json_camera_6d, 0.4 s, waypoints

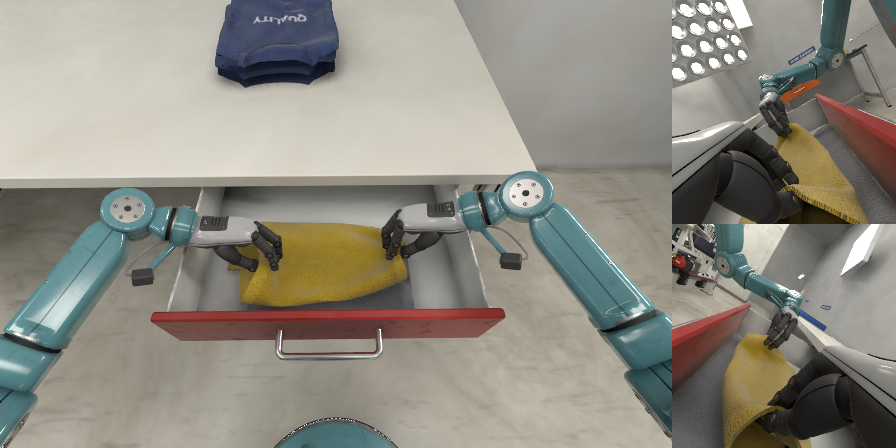R 103 50 573, -39 60 70, -91 -39 -17, 0, tips 16 37 126, 22 50 126, 5 49 127. L -119 72 564, 47 61 63, -87 44 22, 6, tips 15 -36 124, 21 -56 125, 4 -57 125. Base. Head 0 56. Camera 1239, 0 -56 -83
{"right": {"position": [0.103, 0.050, 0.573], "rotation": [-0.167, 0.698, -0.696, -0.907, -0.386, -0.169], "gripper": 0.000, "thumb": [0.016, 0.037, 0.126], "index": [0.022, 0.050, 0.126], "middle": [0.005, 0.049, 0.127]}, "left": {"position": [-0.119, 0.072, 0.564], "rotation": [0.139, 0.656, -0.742, -0.871, 0.438, 0.224], "gripper": 0.006, "thumb": [0.015, -0.036, 0.124], "index": [0.021, -0.056, 0.125], "middle": [0.004, -0.057, 0.125]}, "base": [0.000, 0.000, 0.000], "head": [0.001, 0.979]}

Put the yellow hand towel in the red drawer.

{"right": {"position": [0.102, 0.050, 0.573], "rotation": [-0.167, 0.698, -0.696, -0.907, -0.386, -0.169], "gripper": 0.000, "thumb": [0.017, 0.060, 0.118], "index": [0.020, 0.040, 0.121], "middle": [0.005, 0.042, 0.123]}, "left": {"position": [-0.121, 0.072, 0.564], "rotation": [0.139, 0.659, -0.739, -0.871, 0.436, 0.225], "gripper": 0.000, "thumb": [0.015, -0.040, 0.124], "index": [0.021, -0.048, 0.125], "middle": [0.004, -0.049, 0.125]}, "base": [0.000, 0.000, 0.000], "head": [0.001, 0.976]}
